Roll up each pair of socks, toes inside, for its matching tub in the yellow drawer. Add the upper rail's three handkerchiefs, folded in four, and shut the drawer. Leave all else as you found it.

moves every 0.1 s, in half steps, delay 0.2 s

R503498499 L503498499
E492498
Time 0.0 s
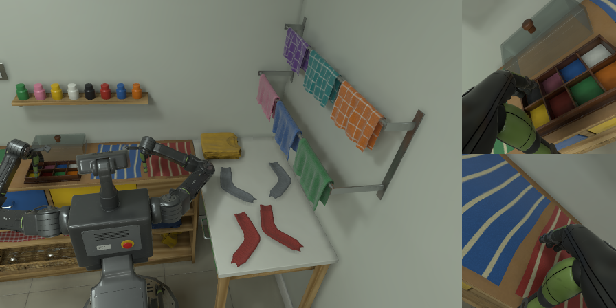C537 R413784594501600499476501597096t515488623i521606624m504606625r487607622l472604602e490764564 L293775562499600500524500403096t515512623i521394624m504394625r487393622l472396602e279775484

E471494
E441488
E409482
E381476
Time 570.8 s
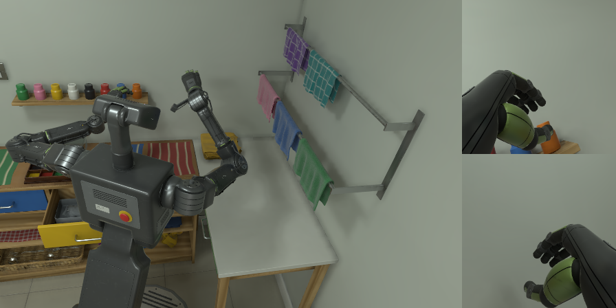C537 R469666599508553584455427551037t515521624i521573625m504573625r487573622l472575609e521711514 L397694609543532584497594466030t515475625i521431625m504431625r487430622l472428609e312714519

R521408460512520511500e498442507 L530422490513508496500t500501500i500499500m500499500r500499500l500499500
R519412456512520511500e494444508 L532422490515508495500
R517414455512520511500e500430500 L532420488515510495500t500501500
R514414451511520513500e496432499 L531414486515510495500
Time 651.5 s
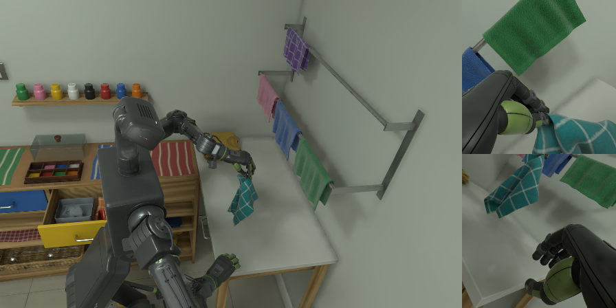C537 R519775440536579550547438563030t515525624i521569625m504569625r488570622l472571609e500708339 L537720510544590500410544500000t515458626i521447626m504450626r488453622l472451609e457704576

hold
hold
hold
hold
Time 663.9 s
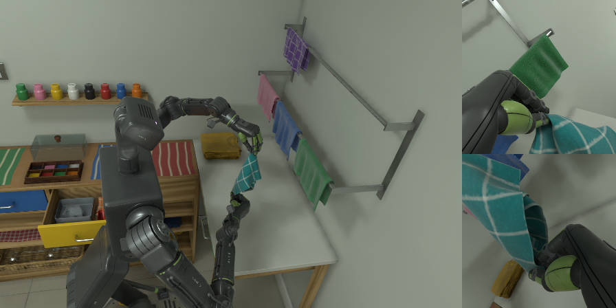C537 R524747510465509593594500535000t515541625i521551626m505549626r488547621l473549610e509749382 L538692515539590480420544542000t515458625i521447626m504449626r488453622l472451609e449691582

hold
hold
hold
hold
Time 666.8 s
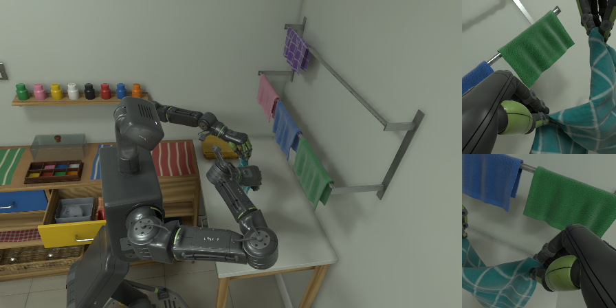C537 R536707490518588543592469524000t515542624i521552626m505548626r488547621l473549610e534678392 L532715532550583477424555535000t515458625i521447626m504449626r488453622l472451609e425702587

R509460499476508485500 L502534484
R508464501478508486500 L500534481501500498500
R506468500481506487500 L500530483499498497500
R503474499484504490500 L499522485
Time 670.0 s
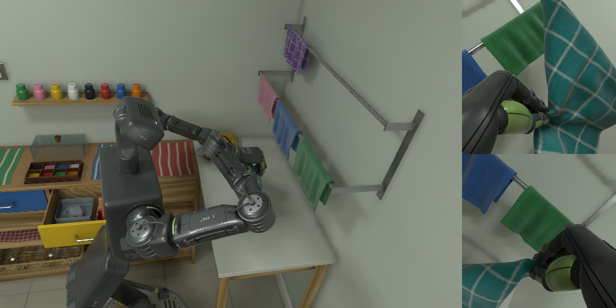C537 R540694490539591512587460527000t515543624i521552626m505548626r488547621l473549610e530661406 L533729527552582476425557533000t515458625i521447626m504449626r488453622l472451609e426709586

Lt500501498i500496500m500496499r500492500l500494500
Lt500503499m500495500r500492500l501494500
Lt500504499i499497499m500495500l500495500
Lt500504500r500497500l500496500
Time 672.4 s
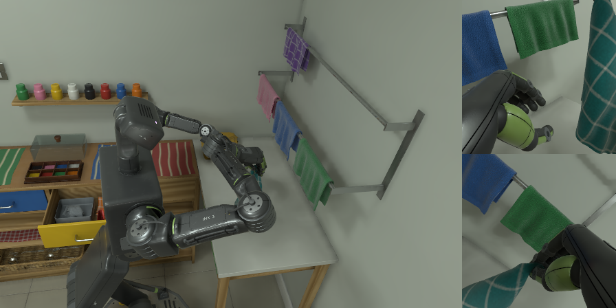C537 R540694490539591512587460527000t515543624i521552626m505548626r488547621l473549610e530661406 L529731535535576446414549513031t515476624i521430626m504430626r487430622l472428609e420706586

L498520499473498516500
L498522499473500516500
L498522499473500516500
L499524497473498516500
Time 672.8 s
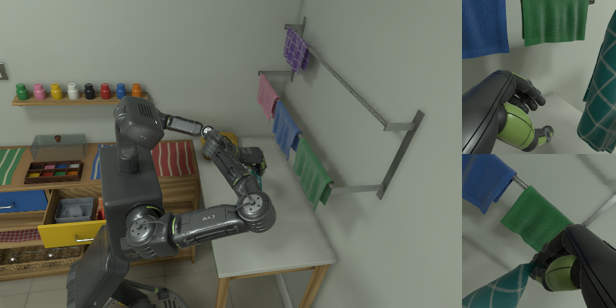C537 R540694490539591512587460527000t515543624i521552626m505548626r488547621l473549610e530661406 L529734535527568432408539503033t515477624i521430626m504429626r487429622l472427609e421710586

L499526496473498516500
L499526497474500514500t500501500i500499500l500499500
L498528495474500514500
L498530493473498516500
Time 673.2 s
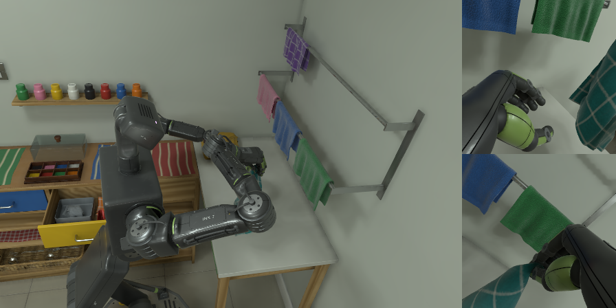C537 R540694490539591512587460527000t515543624i521552626m505548626r488547621l473549610e530661406 L529739535520555419404527495033t515477624i521429626m504429626r487429622l472427609e422715584

L501530492473498516500e509538486
L501532492473500516500e509546482
L500532489474500514500e507546479
L500528489476500513500e505540480
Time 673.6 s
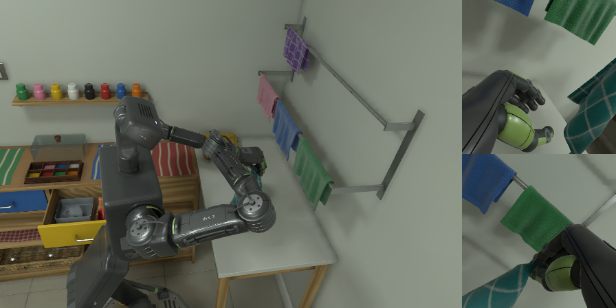C537 R540694490539591512587460527000t515543624i521552626m505548626r488547621l473549610e530661406 L529746534515539409402514490034t515478624i521429626m504429626r487429622l472426609e424722582

L499522491481500510500e504534482
L499516491487500508500e503526486
L498508493e503516491
L499502496499500502500
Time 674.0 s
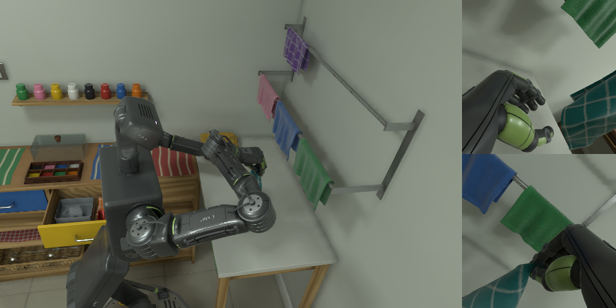C537 R540694490539591512587460527000t515543624i521552626m505548626r488547621l473549610e530661406 L529751532511524403401503489034t515478624i521429626m504429626r487429622l472426609e425731578

hold
hold
hold
hold
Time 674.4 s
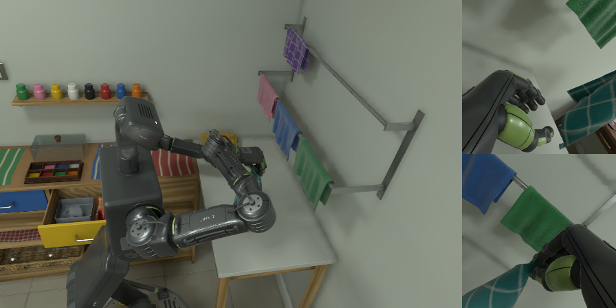C537 R540693490539591512587460527000t515543624i521552626m505548626r488547621l473549610e530661406 L529753531511521403401500489034t515478624i521429626m504429626r487429622l472426609e425733577

hold
hold
L499496497
hold
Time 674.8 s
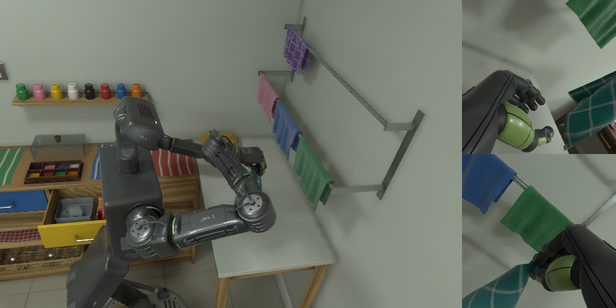C537 R540694490539591512587460527000t515543624i521552626m505548626r488547621l473549610e530661406 L529753531511521403401500489034t515478624i521429626m504429626r487429622l472426609e425733577

hold
hold
hold
hold
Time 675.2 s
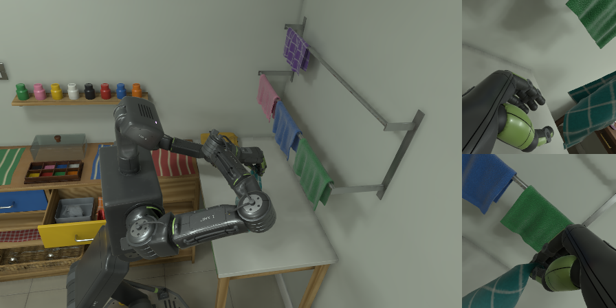C537 R540694490539591512587460527000t515543624i521552626m505548626r488547621l473549610e530661406 L529753531511521403401500489034t515478624i521429626m504429626r487429622l472426609e425732577

hold
hold
hold
hold
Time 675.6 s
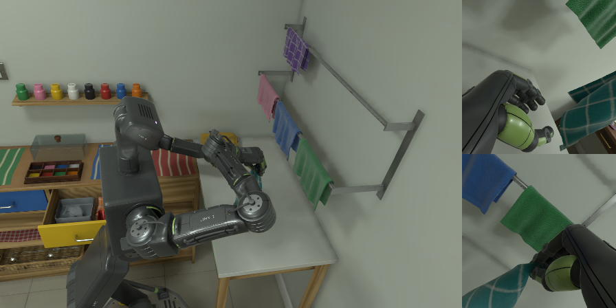C537 R540694490539591512587460527000t515543624i521552626m505548626r488547621l473549610e530661406 L529753531511521403401500489034t515478624i521429626m504429626r487429622l472426609e425732577

hold
hold
hold
hold
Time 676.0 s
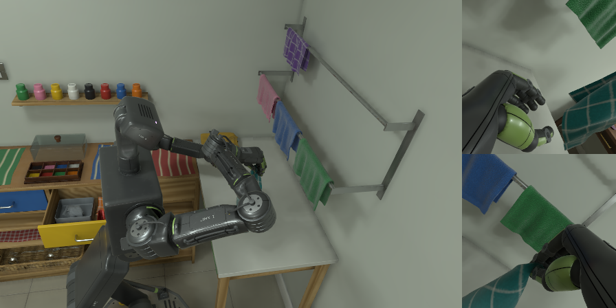C537 R540694490539591512587460527000t515543624i521552626m505548626r488547621l473549610e530661406 L529753531511521403401500489034t515478624i521429626m504429626r487429622l472426609e425732577

hold
hold
hold
hold
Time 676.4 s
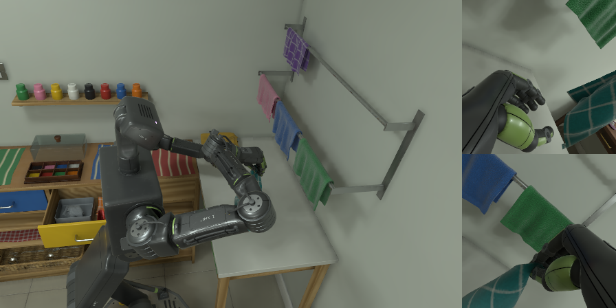C537 R540694490539591512587460527000t515543624i521552626m505548626r488547621l473549610e530661406 L529753531511521403401500489034t515478624i521429626m504429626r487429622l472426609e425732577

hold
hold
hold
hold
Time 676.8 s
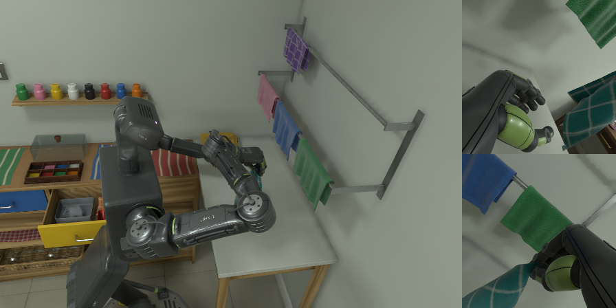C537 R540694490539591512587460527000t515543624i521552626m505548626r488547621l473549610e530661406 L529753531511521403401500489034t515478624i521429626m504429626r487429622l472426609e425732577

hold
hold
hold
hold
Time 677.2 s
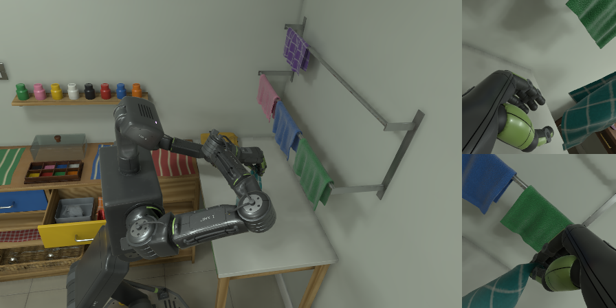C537 R540694490539591512587460527000t515543624i521552626m505548626r488547621l473549610e530661406 L529753531511521403401500489034t515478624i521429626m504429626r487429622l472426609e425732577

hold
hold
hold
hold
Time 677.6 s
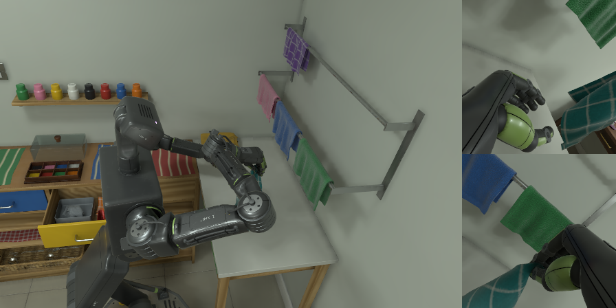C537 R540694490539591512587460527000t515543624i521552626m505548626r488547621l473549610e530661406 L529753531511521403401500489034t515478624i521429626m504429626r487429622l472426609e425732577

hold
hold
hold
hold
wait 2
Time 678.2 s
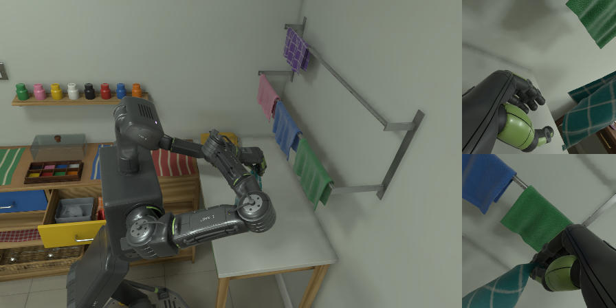C537 R540694490539591512587460527000t515543624i521552626m505548626r488547621l473549610e530661406 L529753531511521403401500489034t515478624i521429626m504429626r487429622l472426609e425732577

hold
hold
hold
R499498496500494500500
R499498496500486500500
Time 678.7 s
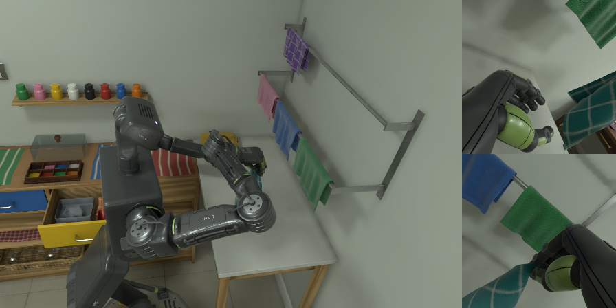C537 R540694490539591512587460527000t515543624i521552626m505548626r488547621l473549610e530661406 L529753531511521403401500489034t515478624i521429626m504429626r487429622l472426609e425732577

R500498494500480500500
R500498494499474502500
R500498494499472502500e501512456
R500498494499472502500
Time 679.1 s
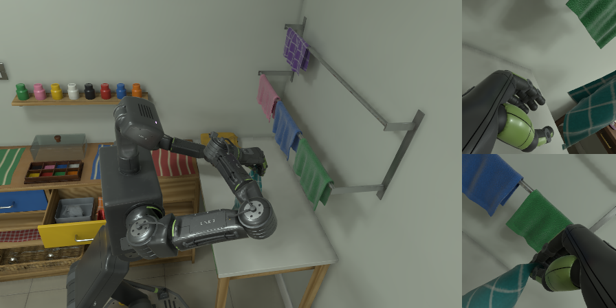C537 R540693489537592516584460537000t515543624i521552626m505548626r488547621l473549610e530663402 L529753531511521403401500489034t515478624i521429626m504429626r487429622l472426609e425732577

R498496493500472500500
R498498493502472501500 L499498497
R500498494499472502500
R502500494499472502500
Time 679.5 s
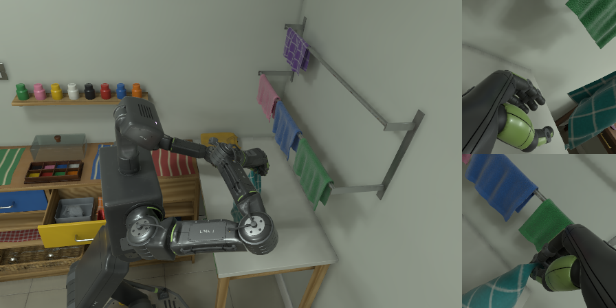C537 R540693489532592523574461554000t514543624i521552626m505549627r488547621l473549610e530666392 L529753531511521403401500489034t515478624i521429626m504429626r487429622l472426609e425733577

R501498496499472502500
R500498494500472500500
R500498494500472500500
R500498494499472502500
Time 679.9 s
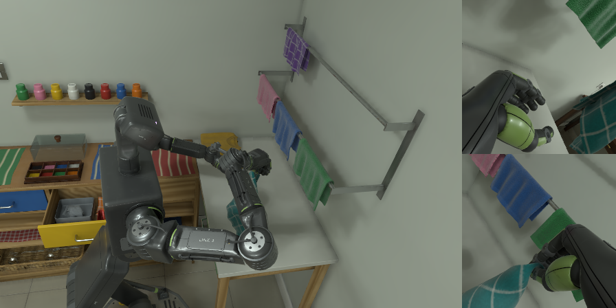C537 R540694489525593528561462569000t514543624i521551626m505549627r488547621l473549610e530671385 L529753531511521403401500489034t515478624i521429626m504429626r487429622l472426609e425733577

R499498496499472502500
R499498496499472502500
R499498496497472501500
R502498494498472499500e498510489
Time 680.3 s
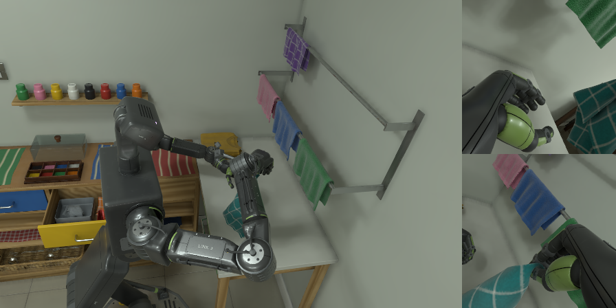C537 R540694488518593533546463581000t514543624i521551626m505549627r488547621l473549610e530675379 L529753531511521403401500489034t515478624i521429626m504429626r487429622l472426609e425733577

R499498496500472500500m500491495
R499498496500472500500
R501498496500472500500t504521491
R501498496500472500500
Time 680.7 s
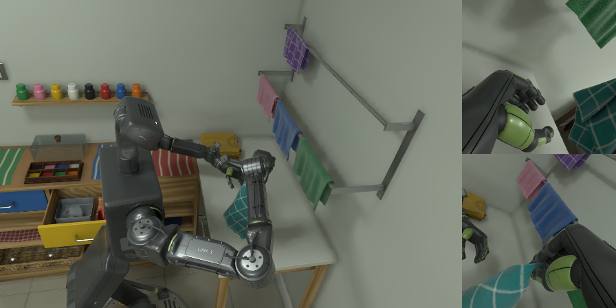C537 R540693488511593535528464589000t513543624i521551626m504549627r488547621l473549610e529677376 L529753531511521403401500489034t515478624i521429626m504429626r487429622l472426609e425733577

R499498496498472499500
R499500496497472501500
R499498496497472501500
R499498496498472499500
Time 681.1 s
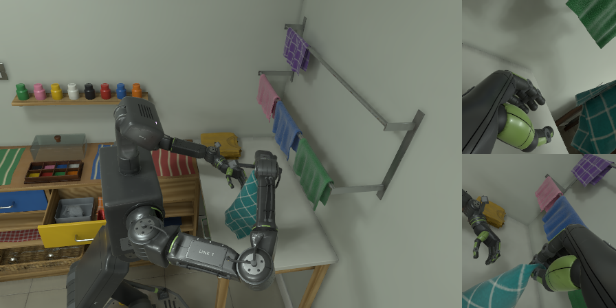C537 R541693487503593536509464593000t512543624i521550625m503549627r488547621l473549610e530681377 L529753531511521403401500489034t515478624i521429626m504429626r487429622l472426609e425733577

R499498497500474500500
R499500497500476500500
R499498497498482499500
R499498496498488499500e503500510
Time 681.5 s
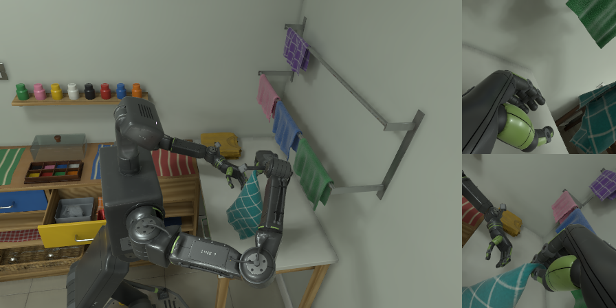C537 R541693487496594535490465593000t512543624i521550625m503549627r488547621l473549610e532685380 L529753531511521403401500489034t515478624i521429626m504429626r487429622l472426609e425733577

hold
hold
hold
hold
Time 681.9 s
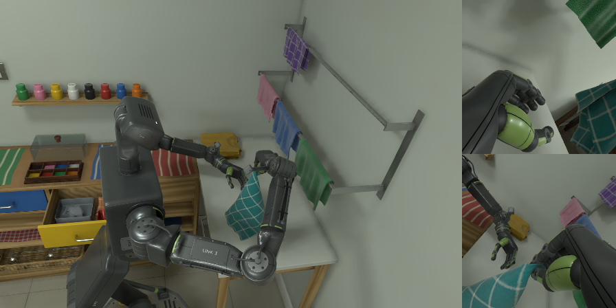C537 R541693487493594534483466592000t512543624i521550625m503549627r488547621l473549610e533686382 L529753531511521403401500489034t515478624i521429626m504429626r487429622l472426609e425732577

hold
hold
hold
hold
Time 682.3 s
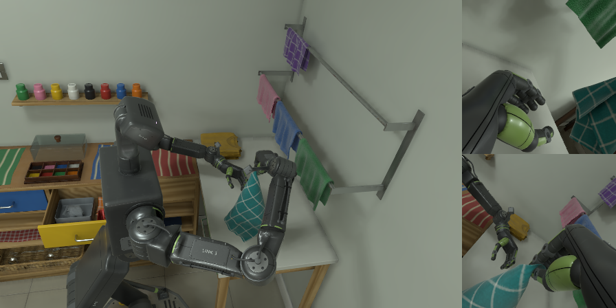C537 R541694487493594534483466592000t512543624i521550625m503549627r488547621l473549610e533686382 L529753531511521403401500489034t515478624i521429626m504429626r487429622l472426609e425733577

hold
hold
hold
hold
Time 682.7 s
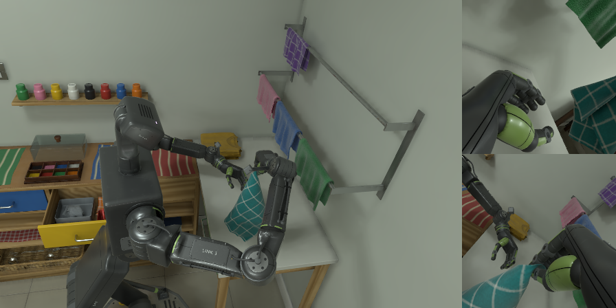C537 R541694487493594534483466592000t512543624i521550625m503549627r488547621l473549610e533686382 L529753531511521403401500489034t515478624i521429626m504429626r487429622l472426609e425733577

hold
hold
hold
hold
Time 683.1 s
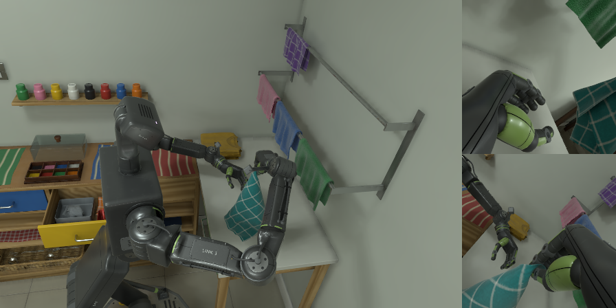C537 R541694487493594534483466592000t512543624i521550625m503549627r488547621l473549610e533686382 L529753531511521403401500489034t515478624i521429626m504429626r487429622l472426609e425733577

hold
hold
hold
hold
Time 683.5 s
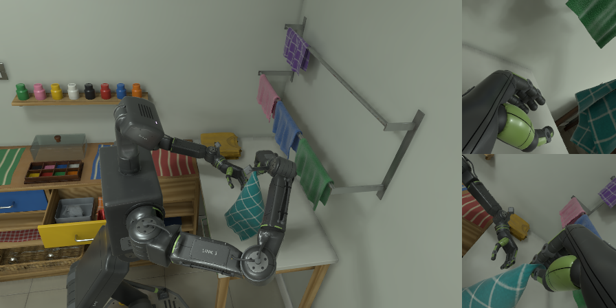C537 R541694487493594534483466592000t512543624i521550625m503549627r488547621l473549610e533686382 L529753531511521403401500489034t515478624i521429626m504429626r487429622l472426609e425733577

hold
hold
hold
hold
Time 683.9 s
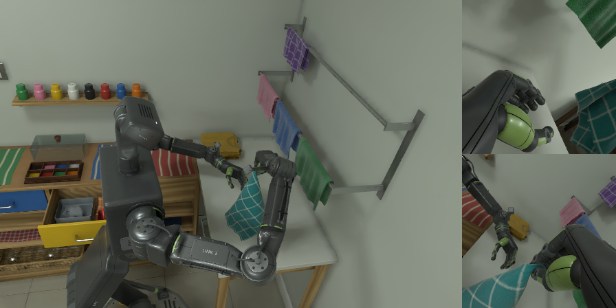C537 R541694487493594534483466592000t512543624i521550625m503549627r488547621l473549610e533686382 L529753531511521403401500489034t515478624i521429626m504429626r487429622l472426609e425733577

hold
hold
hold
hold
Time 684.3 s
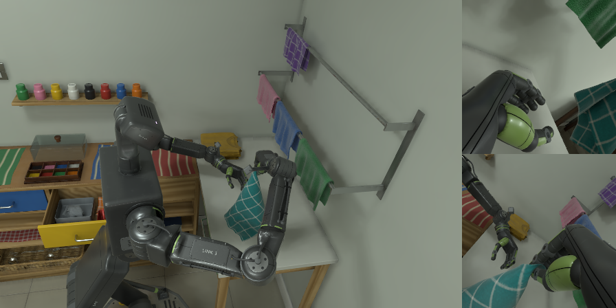C537 R541694487493594534483466592000t512543624i521550625m503549627r488547621l473549610e533686382 L529753531511521403401500489034t515478624i521429626m504429626r487429622l472426609e425733577

hold
hold
hold
hold
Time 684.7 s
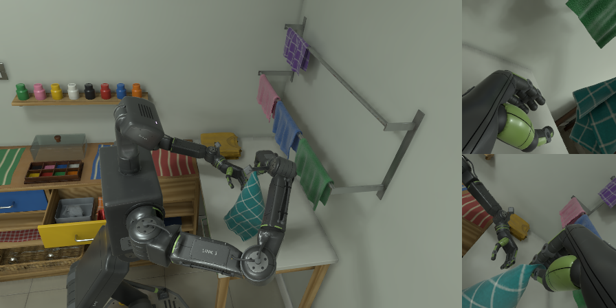C537 R541694487493594534483466592000t512543624i521550625m503549627r488547621l473549610e533686382 L529753531511521403401500489034t515478624i521429626m504429626r487429622l472426609e425733577

hold
hold
hold
hold
hold
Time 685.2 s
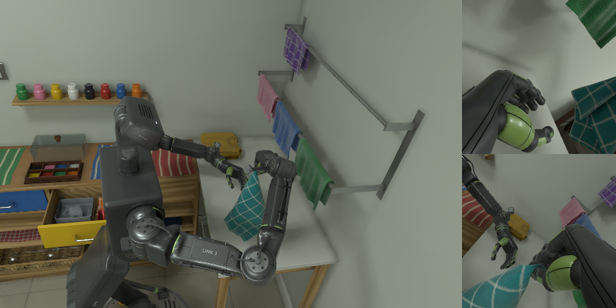C537 R541694487493594534483466592000t512543624i521550625m503549627r488547621l473549610e533686382 L529753531511521403401500489034t515478624i521429626m504429626r487429622l472426609e425733577

hold
hold
hold
hold
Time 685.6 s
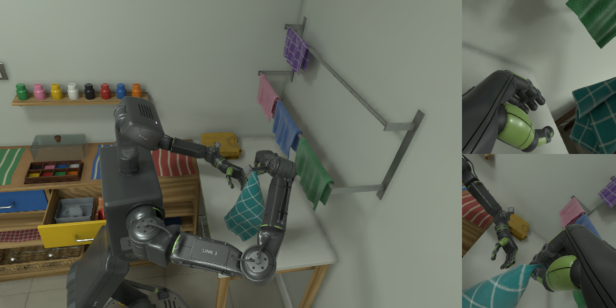C537 R541694487493594534483466592000t512543624i521550625m503549627r488547621l473549610e533686382 L529753531511521403401500489034t515478624i521429626m504429626r487429622l472426609e425733577

hold
hold
hold
hold
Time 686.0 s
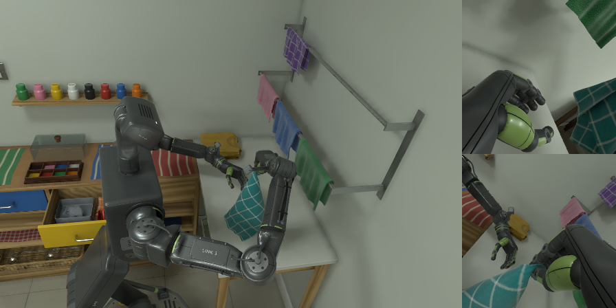C537 R541694487493594534483466592000t512543624i521550625m503549627r488547621l473549610e533686382 L529753531511521403401500489034t515478624i521429626m504429626r487429622l472426609e425733577

hold
hold
hold
hold
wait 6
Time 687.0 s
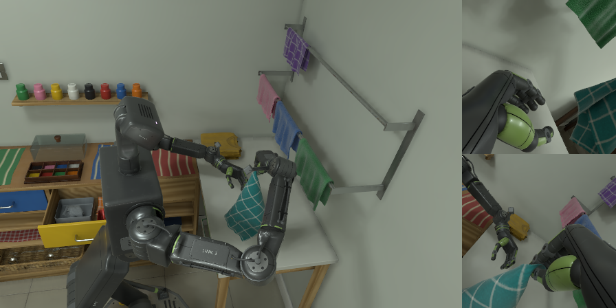C537 R541694487493594534483466592000t512543624i521550625m503549627r488547621l473549610e533686382 L529753531511521403401500489034t515478624i521429626m504429626r487429622l472426609e425733577

hold
hold
hold
hold
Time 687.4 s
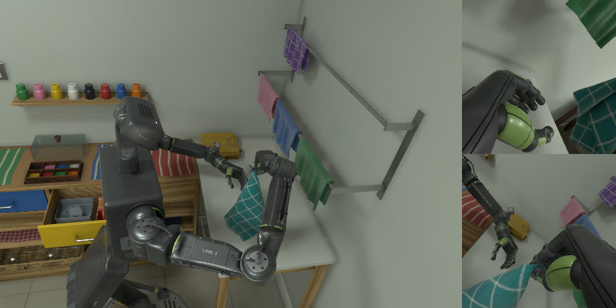C537 R541694487493594534483466592000t512543624i521550625m503549627r488547621l473549610e533686382 L529753531511521403401500489034t515478624i521429626m504429626r487429622l472426609e425733577

hold
hold
hold
hold
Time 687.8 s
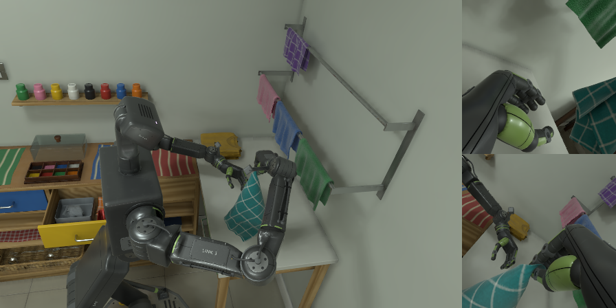C537 R541694487493594534483466592000t512543624i521550625m503549627r488547621l473549610e533686382 L529753531511521403401500489034t515478624i521429626m504429626r487429622l472426609e425733577

hold
hold
hold
hold
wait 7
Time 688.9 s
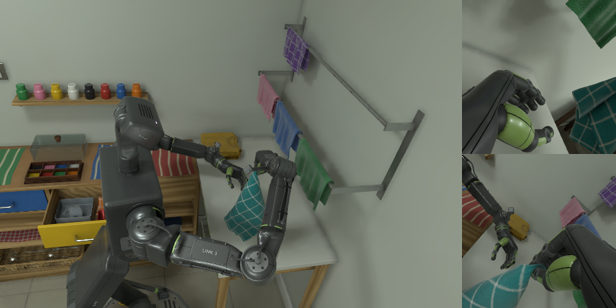C537 R541694487493594534483466592000t512543624i521550625m503549627r488547621l473549610e533686382 L529753531511521403401500489034t515478624i521429626m504429626r487429622l472426609e425733577

hold
hold
hold
hold
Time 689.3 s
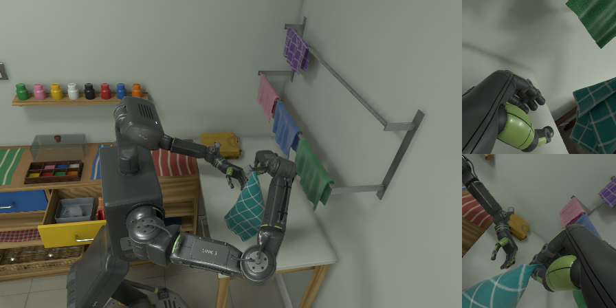C537 R541694487493594534483466592000t512543624i521550625m503549627r488547621l473549610e533686382 L529753531511521403401500489034t515478624i521429626m504429626r487429622l472426609e425733577

hold
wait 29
L495494490500494500500
L490488481498488499500e479504499
L485482469498484499500e469506497
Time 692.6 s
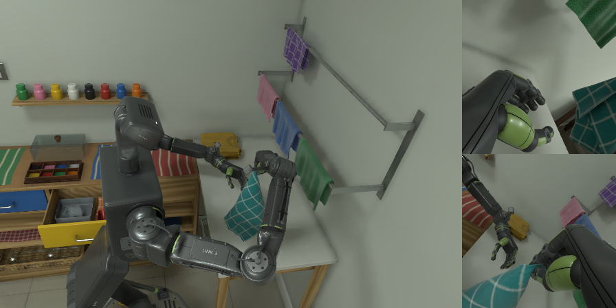C537 R541694487493594534483466592000t512543624i521550625m503549627r488547621l473549610e533686382 L529753531511521403401500488034t515478624i521429626m504429626r487429622l472426609e425733577

L484480460498480499500t500499500i500501500
L486480457498478499500
L490482456498476499500t500498500m500501500r500501500l501501500
L495486456500478500500t500499500i500501500
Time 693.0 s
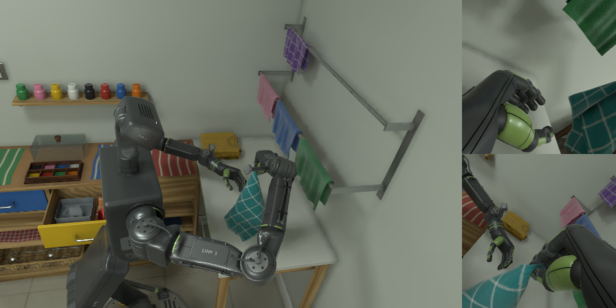C537 R541693487493594534483466592000t512543624i521550625m503549627r488547621l473549610e533686382 L527749524524520405403500475033t515477624i521429626m504429626r487429622l472426609e418732577

L498488453498478499500t500499500i500502500l500502500
L500488453499480497500i500501500l500501500
L502492452499482497500t500499500i500501500m500501500r500501500l500501500
L509496457500482500500l500501500
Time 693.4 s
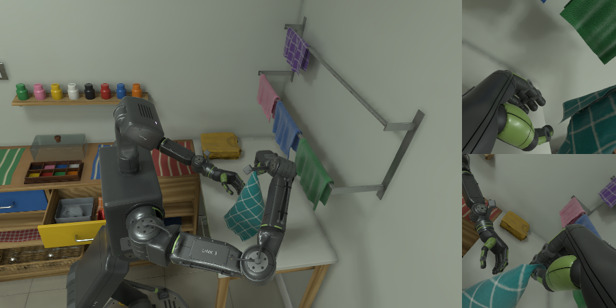C537 R541694487493594534483466592000t512543624i521550625m503549627r488547621l473549610e533686382 L527747515540518410409500459031t515476624i521431626m504430626r487430622l472428609e417728579

L513502458500484500500i500501500r500502500l500502500
L516504461500488500500t500495499i500504499m500502499
L518506468500490500500t500499500i500501500m500501500
L514504478500492500500t500496499i500502499m500502499
